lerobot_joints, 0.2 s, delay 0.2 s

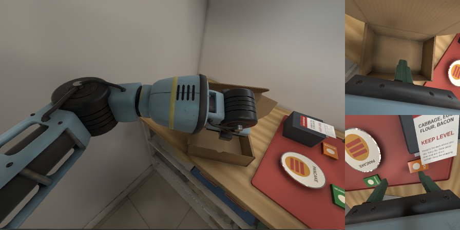R joints 86 85 -61 82 88 -93 -52, 410 -623 96, -4 2 -100, 76 -65 -4, 83. L joints 115 -9 -92 86 -114 79 -100, 465 -181 122, 40 -20 -90, -32 -94 7, 0. Torso joints 430. Base. Head 0 45. Camera 182 0 493, 71 0 -71, 0 -100 0
{"right_j1.pos": 86.4, "right_j2.pos": 84.6, "right_j3.pos": -61.3, "right_j4.pos": 82.2, "right_j5.pos": 88.2, "right_j6.pos": -93.3, "right_j7.pos": -52.1, "right_grip.pos": 75, "left_j1.pos": 115.0, "left_j2.pos": -9.1, "left_j3.pos": -92.0, "left_j4.pos": 86.1, "left_j5.pos": -113.7, "left_j6.pos": 78.6, "left_j7.pos": -99.9, "left_grip.pos": 0, "t1.pos": 430.2, "forward.pos": 0.0, "left.pos": 0.0, "turn_left.pos": 0.0, "pan.pos": 0.1, "tilt.pos": 45.0}

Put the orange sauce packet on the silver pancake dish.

{"right_j1.pos": 85.8, "right_j2.pos": 76.2, "right_j3.pos": -60.9, "right_j4.pos": 65.3, "right_j5.pos": 83.5, "right_j6.pos": -89.0, "right_j7.pos": -64.6, "right_grip.pos": 75, "left_j1.pos": 115.1, "left_j2.pos": -9.1, "left_j3.pos": -92.0, "left_j4.pos": 86.1, "left_j5.pos": -113.8, "left_j6.pos": 78.6, "left_j7.pos": -99.8, "left_grip.pos": 0, "t1.pos": 430.2, "forward.pos": 0.0, "left.pos": 0.1, "turn_left.pos": 0.0, "pan.pos": 0.0, "tilt.pos": 45.0}
